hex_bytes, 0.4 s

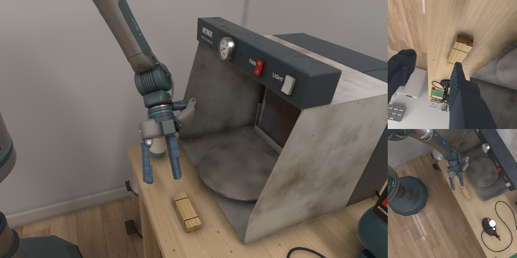R -30 471 512, 25 76 -60, 92 1 40, 56. Camera 554, 2 54 84, 100 -4 0

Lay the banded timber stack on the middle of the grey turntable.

7C590E88882B7FC8375F7
